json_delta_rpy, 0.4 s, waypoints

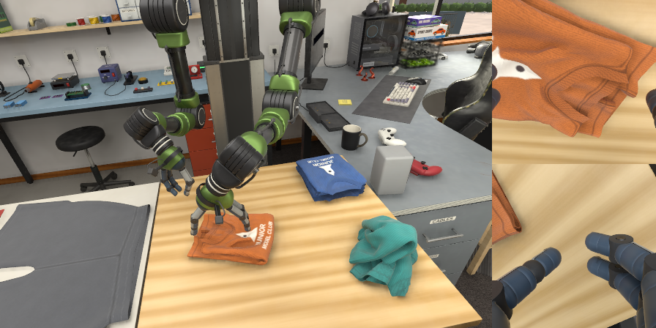R 400 -252 87, 5 7 -100, -58 -81 -8, 21, tips 0 -20 146, 12 18 146, -12 18 147. L 582 -143 82, -11 1 -99, -4 -100 0, 125, tips 0 71 145, 12 -70 147, -12 -71 146. Base. Camera 1134 -121 632, -83 9 -55, 15 99 -7

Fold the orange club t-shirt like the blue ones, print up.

{"right": {"position": {"x": 5.1, "y": 13.1, "z": -0.6}, "rotation": {"roll": -0.6, "pitch": -0.2, "yaw": 0.5}, "grip": 0.24, "thumb": {"thumb_x": 0.0, "thumb_y": -5.0, "thumb_z": 0.0}, "index": {"index_x": 0.0, "index_y": 6.0, "index_z": 0.0}, "middle": {"middle_x": 0.0, "middle_y": 5.0, "middle_z": 0.0}}, "left": {"position": {"x": 0.4, "y": -2.5, "z": -2.0}, "rotation": {"roll": 0.5, "pitch": -0.2, "yaw": -0.4}, "grip": 0.80, "thumb": {"thumb_x": 0.0, "thumb_y": -12.0, "thumb_z": 0.0}, "index": {"index_x": 0.0, "index_y": 12.0, "index_z": 0.0}, "middle": {"middle_x": 0.0, "middle_y": 12.9, "middle_z": 0.1}}, "base": {"forward": 0.0, "left": -0.1, "turn_left": 0.0}}
